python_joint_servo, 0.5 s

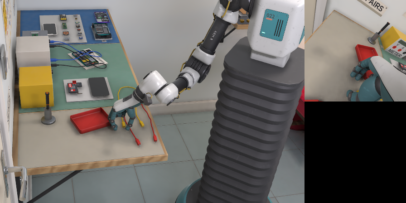R joints 8 15 94 -18 -79 66, 460 -405 24, 10 2 -100, 45 -89 2, 30, tips 15 24 124, 24 69 126, 6 69 126, -10 40 65, -22 39 58. Torso joints 436. Base. Camera 1591 239 1020, -75 -35 -56, -47 88 8
arm.servo_j([0.134, 0.257, 1.633, -0.306, -1.381, 1.146])
arm.gripper.move(0.030)
arm.move_thumb(0.015, 0.024, 0.124)
arm.move_index(0.024, 0.069, 0.126)
arm.move_middle(0.006, 0.069, 0.126)
arm.move_ring(-0.010, 0.040, 0.065)
arm.move_little(-0.022, 0.039, 0.058)
torso.move(0.436)
base.move(0.000, 0.000, 0.000)

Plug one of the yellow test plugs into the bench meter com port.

arm.servo_j([0.058, 0.291, 1.690, -0.250, -1.333, 1.106])
arm.move_thumb(0.015, 0.025, 0.124)
arm.move_index(0.024, 0.068, 0.125)
arm.move_ring(-0.010, 0.040, 0.066)
arm.move_little(-0.021, 0.039, 0.059)
